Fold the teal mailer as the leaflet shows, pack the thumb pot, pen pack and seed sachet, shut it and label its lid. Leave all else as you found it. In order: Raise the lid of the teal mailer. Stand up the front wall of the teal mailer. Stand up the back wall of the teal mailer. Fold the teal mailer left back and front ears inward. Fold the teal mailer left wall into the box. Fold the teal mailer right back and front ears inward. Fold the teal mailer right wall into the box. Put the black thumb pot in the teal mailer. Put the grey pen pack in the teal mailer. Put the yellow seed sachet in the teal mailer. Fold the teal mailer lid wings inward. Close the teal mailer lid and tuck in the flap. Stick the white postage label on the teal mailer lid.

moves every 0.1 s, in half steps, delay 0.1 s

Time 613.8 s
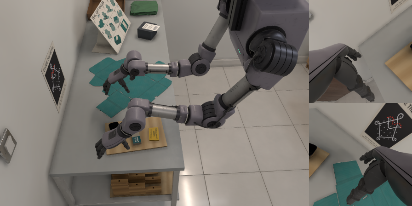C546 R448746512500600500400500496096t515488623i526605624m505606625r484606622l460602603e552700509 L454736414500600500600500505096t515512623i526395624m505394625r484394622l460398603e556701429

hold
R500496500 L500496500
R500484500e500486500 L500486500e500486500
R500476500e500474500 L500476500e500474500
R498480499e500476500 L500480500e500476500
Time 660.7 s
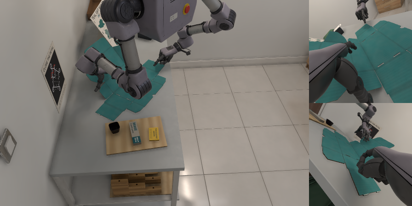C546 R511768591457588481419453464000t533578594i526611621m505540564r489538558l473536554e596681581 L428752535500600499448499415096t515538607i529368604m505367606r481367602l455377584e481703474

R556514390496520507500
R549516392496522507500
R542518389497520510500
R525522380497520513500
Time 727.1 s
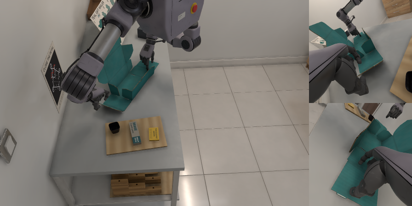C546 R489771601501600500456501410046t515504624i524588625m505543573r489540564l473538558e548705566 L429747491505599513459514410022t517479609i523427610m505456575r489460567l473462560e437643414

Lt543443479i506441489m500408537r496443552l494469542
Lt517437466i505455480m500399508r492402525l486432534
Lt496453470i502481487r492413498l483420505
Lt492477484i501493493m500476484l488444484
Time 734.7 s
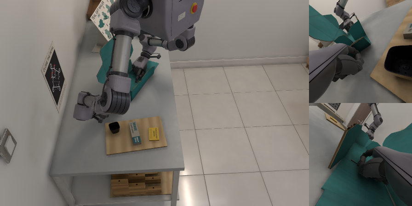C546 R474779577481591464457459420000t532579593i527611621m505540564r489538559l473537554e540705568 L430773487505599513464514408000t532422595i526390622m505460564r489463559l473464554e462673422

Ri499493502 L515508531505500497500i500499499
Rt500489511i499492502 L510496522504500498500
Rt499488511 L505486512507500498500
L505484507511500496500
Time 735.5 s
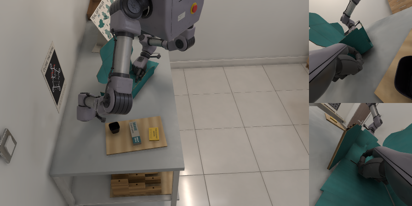C546 R474779576481591464457460419000t533578594i526610621m505540564r489538559l473537554e540705568 L433771495510596526465528410000t532422595i526399624m505460564r489463559l473464554e464677425

L517474535511500496500i501487497
Rt499489511 L520474538510500498500i502485496
L520474535508498496500i501489496
Ri499494502 L517478533508498496500i501491496
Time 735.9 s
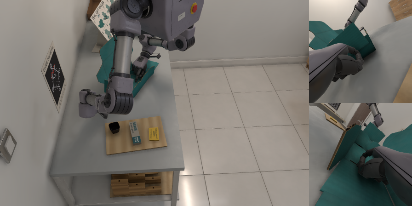C546 R474779577482591464457460419000t532578594i526609621m505540564r489538559l473537554e540705568 L437765502513593534466536413000t532422595i527388621m505460564r489463559l473464554e465677425

L519480537508500496500i501492496
Rt500489511i499494502 L520482538503500497500
Ri499495502 L520484538497500500500i500497498
L514490527496500502500i500499499
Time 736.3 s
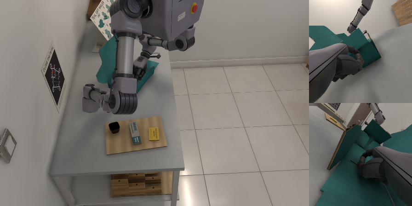C546 R474779577482591464457460420000t533578594i526609621m505540564r489538559l473537554e540705568 L441761510514592536467539414000t532422595i527382618m505460564r489463559l473464554e469679427

Rt500490510 Li500500499
Li500501500
L500500500i500501500
Li500503501
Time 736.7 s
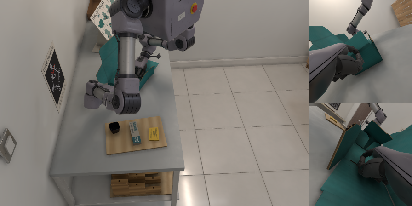C546 R474779577482591464457460419000t533578594i526610621m505540564r489538559l473537554e540705568 L442760513514592535467538414000t532422595i527385619m505460564r489463559l473464554e472680428

Rt499490509 Li500501500
hold
Li500499500
hold
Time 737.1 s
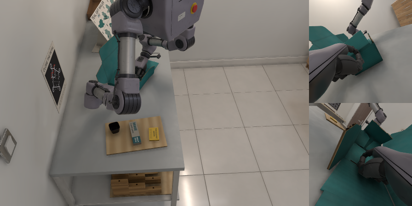C546 R474779577482591464457460419000t533578594i526610621m505540564r489538559l473537554e540705568 L442760513514593535467538414000t532422595i527388620m505460564r489463559l473464554e472680428

hold
Rt500491509 L493492486491500505500i500501501
L487482476481500507500
L488472480478500508500i500502501
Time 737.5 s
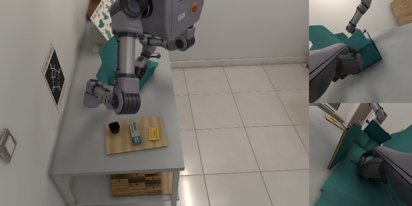C546 R474779577481591464457460420000t533578594i526610621m505540564r489538559l473537554e540705568 L441759511512594531466533412000t532422595i527389621m505460564r489463559l473464554e471679427

L495466493478500508500
L504466508478500510500
Rt499491508 L510468519478500510500
L515472528479500509500
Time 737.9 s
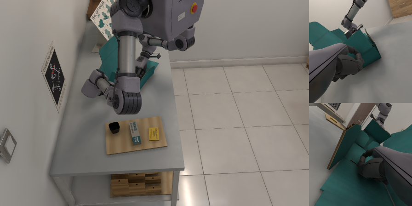C546 R474779577481591464457460419000t533578594i526610621m505540564r489538559l473537554e540705568 L440752510506599515464516408000t532422595i526391622m505460564r489463559l473464554e473676424

L517478533479500509500
L519482537478500510500i500498500
Rt500492508 L517486535479500509500
L512492523486500504500i500498499
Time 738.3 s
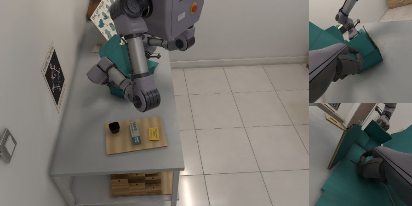C546 R474779577481591464457459420000t532579593i526610621m505540564r489538559l473537554e540705568 L443747516499600499464499407000t532422595i526390622m505460564r489463559l473464554e490688440

Li500499499
hold
Li500499499
hold
L500500500
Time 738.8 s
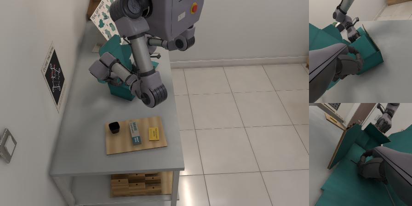C546 R474779577481591464457459419000t533579592i527611621m505540564r489538559l473537554e540705568 L444747518498600495464495407000t532422595i526390621m505460564r489463559l473464554e497692451

Lt500502502i500500501
Rt500492508 Lt499516516i500501502m500501512
Ri499493502 Lt494543529i500503502m500490540r500499502l500500501
Rt500493508 Lt488569528i499505503m500459557r500499504l500499503
Lt485572514m500436547r500498506l500499504
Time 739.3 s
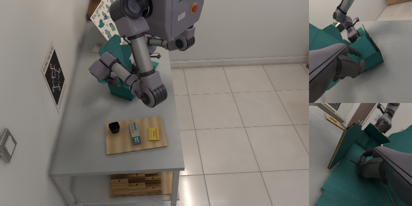C546 R474779577481591464457459419000t533579592i526610621m505540564r489538559l473537554e540705568 L444746518498600495464495407007t530447617i526391623m505459591r489462560l473464555e497692451

Lt488552501m500443522r500498505l500499504
Lt493527496m500471503l500499503
R503514497 Lm500489499
Rt499493508i499493503 Lt499504499m500494499
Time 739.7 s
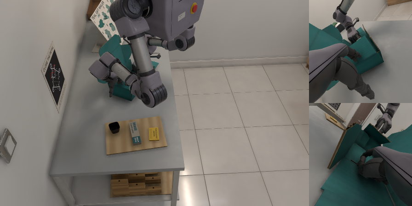C546 R474779577481591464457460419000t533579592i527611621m505540564r489538559l473537554e540705568 L444746518498600495464495407096t516510624i526395624m505398626r489460565l473463559e497692451

Lm500494499
Lm500495499
Ri499492503 Lm500495499
hold
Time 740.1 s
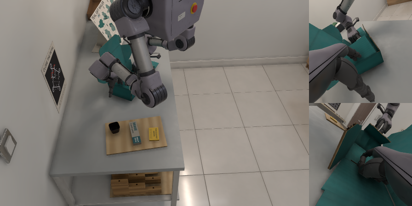C546 R474779577481591464457459420000t532579593i527611621m505540564r489538559l473537554e540705568 L444746518498600495464495407096t515512623i526395624m505394625r489460566l473462560e497692451

Lt500497501i500504501m500500499
Rt500493507 L503506505504502498500t500493501i499507501m500505500
Ri499493502 L507510511509502495500t500490501i499509500m500509500
L510510513512502495500t500489501i499510500m500511501
L510510513512502495500t499490500i499510500m500511501
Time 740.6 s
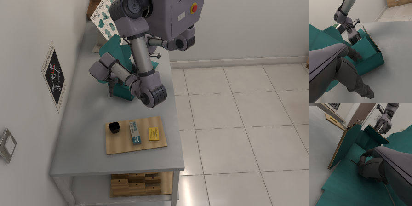C546 R474779577481591464457459420000t532579593i526610621m505540564r489538559l473537554e540705568 L445747520500600499463499407090t516506624i525402626m505399625r489460566l473462560e496692450

Ri499492502 L510512513514504493500t499490500i499510500m500511501
L508512512514504493500t500489500i499510500m500510500
L508512512511504493500t500495500i500505500m500505500
L508512512511504493500t500496500i500505500m500505500
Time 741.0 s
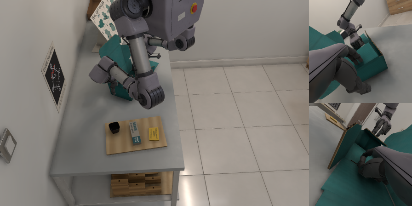C546 R474779577481591464457459419000t532579593i526610621m505540564r489538559l473537554e540705568 L447749524504599510461510408064t515493625i524415625m505414625r489460566l473462560e494692447

Ri499492503 L510512513512502495500t500497500m500503501
L510512513512502495500t500496500
L510514513514504493500t500493500i500504500m500503500l500500499
L507514514514504493500t501482498i499509499m500508499r500500498l500500497
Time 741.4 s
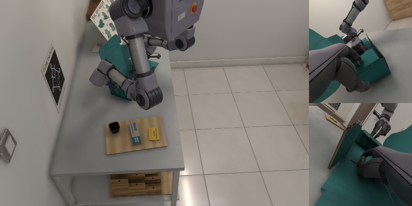C546 R474779577481591464457460419000t532579592i527611621m505540564r489538559l473537554e540705568 L449751527509598519460521411053t515488625i524420625m505420625r489460566l473462560e492692447

L507512514512502495500t500501500i500499500m500499500r500500501l500501500
L507510514512502495500t500505500m500496501r500500501l500500501
Rt500494507 L507512514511504493500m500493501
L507512514511504493500m500496501
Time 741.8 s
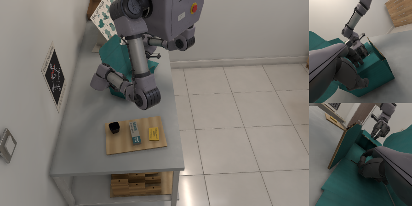C546 R474779577481591464457459419000t532579592i526610621m505540564r489538559l473537554e540705568 L451754531513595528459531414047t515483624i523421625m505421625r489460566l473463559e490692447

Ri499491503 L505506509508502496500
hold
Lm500501500
Rt500493507 Lm500502500
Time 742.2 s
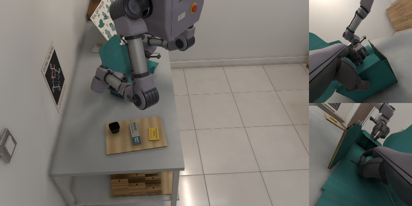C546 R474779577481591464457459419000t532579593i526611621m505540564r489538559l473537554e540705568 L452755533516593533459537417053t515487624i524420625m505417626r489460566l473462560e489693448

hold
L501502498m500502500
Lt500497500m500501500
L500504497497500500500t500494500
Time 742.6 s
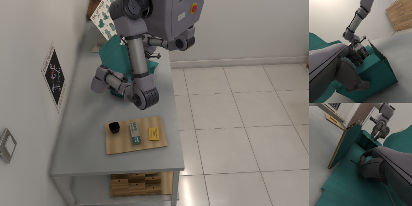C546 R474779577481591464457459419000t533579592i526610621m505540564r489538559l473537554e540705568 L452755533516593534459537417053t515487624i524420625m505418626r489460566l473462560e489693448

L498504493496500502500t500491500
L498504493495500503500t500494499i500504500m500505499r500500499
L498506493495500503500m500506499r500500498l500500499
L498506496495500503500t501496499i499506499m500508498l500500498
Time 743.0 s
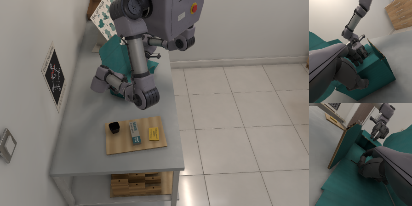C546 R474779577481591464457459419000t533579593i526610621m505540564r489538559l473537554e540705568 L451756532515594531458534416047t515481624i523420625m505419625r489460566l473462560e489693449

L498506496495500503500i500505499m500505499r500499498
Ri499490504 L498506496496500502500t501495500i500504500
L498506493496500502500i500503500m500503500
L498506493495500503500t500496500l500500499
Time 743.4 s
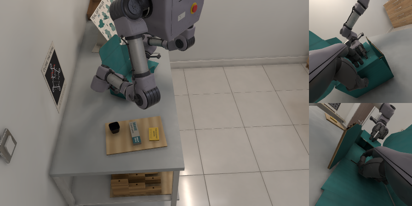C546 R474779577481591464457459420000t533579593i526611621m505540564r489538559l473537554e540705568 L451757531514595528458531415040t515479624i523424625m505423625r489459563l473462558e490694450

Ri499490503 L498506493493500502500i500504500m500505500
L498508493493498502500
L496508492495500503500t500498500
Ri499492503 Lm500505499
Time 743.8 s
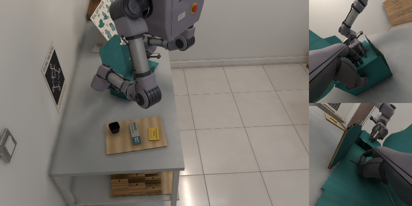C546 R474779577481591464457459420000t532579593i526610622m505540564r489538559l473537554e540705568 L451757530512596525458527414039t515476624i523423626m505422626r489459563l473462557e491694451

Ri499491503 L498506493497500500500
hold
Ri499491502
Ri499492502
Ri499491502
Rt500494507
hold
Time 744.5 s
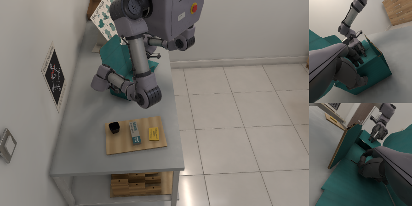C546 R474779577481591464457460419000t532579592i527611621m505540564r489538559l473537554e540705568 L450758530512596524458527413038t515475624i523423626m505421625r489459563l473462557e491694451

hold
Ri499490503
Rt500493507
hold
Ri499489504
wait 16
Ri499489504 L501508493504496517500
Rt500493508 L504512493510492529500
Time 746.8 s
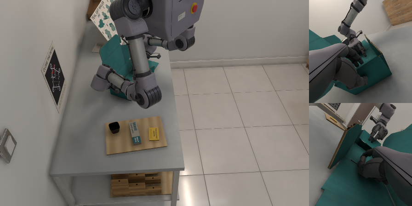C546 R474779577481591464457459420000t533579592i526610621m505540564r489538559l473537554e540705568 L450758530510596524457526414038t515475624i523423626m505422625r489459563l473462557e491694451

L508512494511490533500
Ri499489503 L507512495512492536500t500497499i499506499m500505499
Ri499490503 L507512498513492537500
L505512497513490537500i500505500m500503500
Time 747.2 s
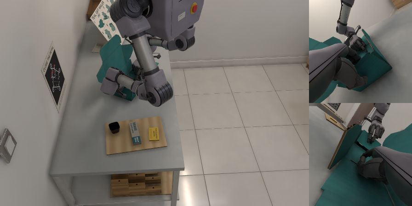C546 R474779577481591464457459420000t533579593i526610622m505540564r489538559l473537554e540705568 L451760530484593533457523413032t515474623i523426625m505427624r489459563l473462557e503690450

Ri499490503 L505512497513490534500t500498500m500503500
L505512497511492527500t500497500i500505500r500500499
Lt500496500i499506499m500503500
Lt500494499i499507499m500504500l500499499
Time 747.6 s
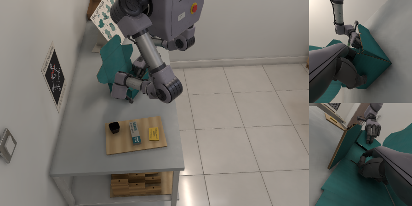C546 R474779577481591464457459420000t533579593i526610622m505540564r489538559l473537554e540705568 L451762530462584539457522412027t515471623i523427625m505430624r489459563l473462557e513685450

Ri499490502 Lt501493499i499508499m500505499r500500499
R500500497500500500500 L500500497500500500500t501492498i499509498m500506498
Lt501491497i499510498m500506498r500500499
L500500500t501490497i499511498m500507498l500500499
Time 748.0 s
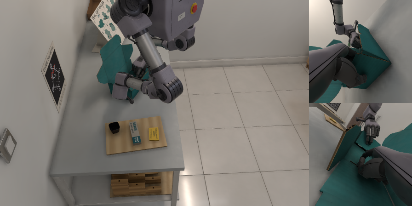C546 R473778576481591463457458420000t533576596i526605622m505540564r489538559l473537554e540705568 L451761530462584539457522412024t515469623i523429625m505431625r489459562l473461556e513684450

R502506501t500496503i500495502 Lt501488497m500507498r500500499
Rt500497503i500496501 Lt502487497m500507498
Ri500497501 L498502499t502485496i499511498m500508498
Rt500498503 L500506500502500504500t502484495i499512497m500509497r500500499l500500499
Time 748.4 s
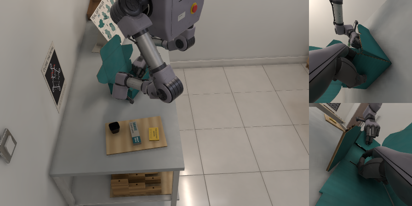C546 R473778576481591463457458420000t533576596i526605622m505540564r489538559l473537554e540705568 L451761530462584539457522412023t515469623i523430626m505432625r489459561l473462555e513684450

Rt500498502i500498501 L502508501502500507500t502483494i499513497m500510497r500499498
Ri500499501 Lt502482494i499513497m500510497l500499499
Rt500498502 Lt503481494i499513497l500499499
Rt500499502 L500504503500498500500t504480493m500510496
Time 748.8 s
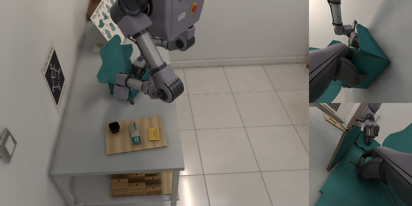C546 R473779576481591463457458420000t533577596i526607622m505540564r489538559l473537554e540705568 L451762530459582540457521412020t514468623i522432625m505434625r488458559l473461554e514684450

Ri500499500 Lt504479493m500510496
Rt500499501i501500500 Lt504478492i499513497m500511496
Ri500501500 Lt504477491i499513496m500511495
Lt505476491i499514496r500500499
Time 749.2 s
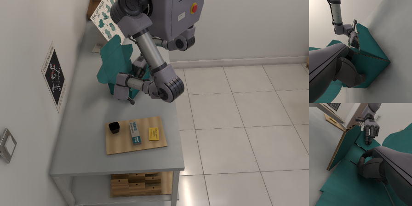C546 R473779576481591463457458420000t533577596i526607622m505540564r489538559l473537554e540705568 L451762530459582539457520412019t514467623i522433626m505435625r488458559l472461553e514684450

Ri500501500 Lt505475490m500512495
Rt501499501
Ri500501499 L500504503t505473488i499515495m500513494l500500499
hold
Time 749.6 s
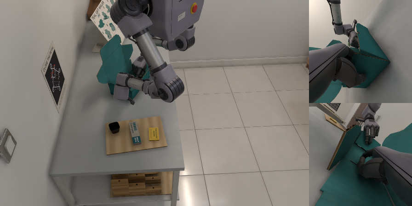C546 R473779577481591463457459420000t533578595i526609622m505540564r489538559l473537554e540705568 L451762530459582539457520412018t514467623i522434625m505435625r488458558l472461553e514684450

Rt500499501 L500504503t506472488i499516495m500514494
hold
L500502503t507472487i499516494m500515493r500499499
L500504500
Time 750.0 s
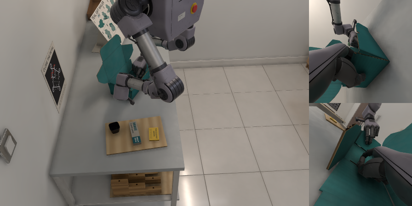C546 R473779577481591463457459420000t533578595i526610621m505540564r489538559l473537554e540705568 L451762530458582539457520412015t514465622i522435625m505436624r488458558l472461552e514684450

Lt507470486i499517494m500515493l500499499
Lt507470485m500516492r500500499
hold
Rt499499502 L500504500t507469484i499518493m500517491
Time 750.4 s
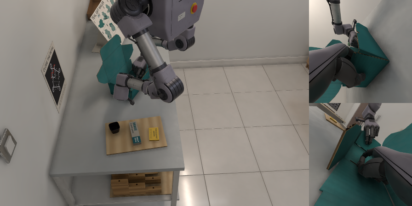C546 R473779577481591464457459420000t533578594i526610621m505540564r489538559l473537554e540705568 L451762529458582539457520412014t514464622i522435625m505436624r488457557l472460552e514684450

hold
L500504500
hold
hold
Ri500500501 L499504502496504489500
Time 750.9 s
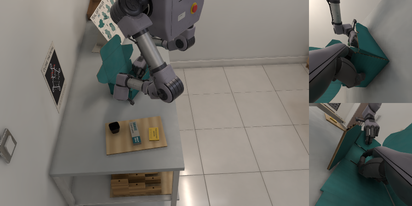C546 R474779577481591464457459420000t532578595i526610621m505540564r489538559l473537554e540705568 L451763529458582539457520412014t514464622i522435625m505436624r488457557l472460552e514684450

L496504502492506478500
L496506502491504474500
Rt500498502i500501500 L496508502488504474500
L496510502488506474500
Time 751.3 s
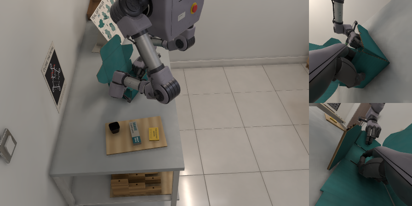C546 R474779577481591463457459420000t532578595i526611622m505540564r489538559l473537554e540705568 L451762529471589535457520412012t514464622i522437624m505437624r488456556l472460552e510686450

Rt501498502 L496510502488506471500t508469485i499515495l500500499
L496512502487506468500t506469485i499516494m500514494
L495516503486506470500
Ri500499500 L495518503485504469500
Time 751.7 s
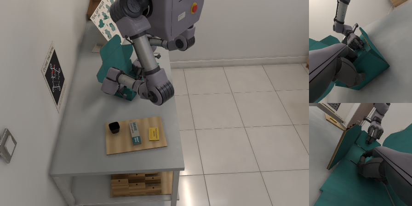C546 R473779577481591464457459420000t533578594i527612621m505540564r489538559l473537554e540705568 L451762529488595528456520413011t514465622i522439624m505439623r488457555l472460551e504690452

L497520503485504469500
L497522503489502475500t506468483r500500501
Ri500500499 L499524502491500482500t507467483
Ri500499499 L499526502489500485500
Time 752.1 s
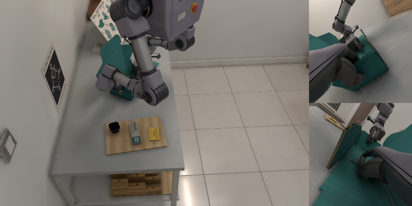C546 R473779576481591464457459420000t533578594i527612621m505540564r489538559l473537554e540705568 L451761530500598521456519412009t513466623i521442623m505442623r488457554l472460551e499694455

Ri500498500 L499528502489500485500
Rt500497502 L499528502490500484500
Ri500499501 L499530502490500484500
Ri500498501 Li499509496
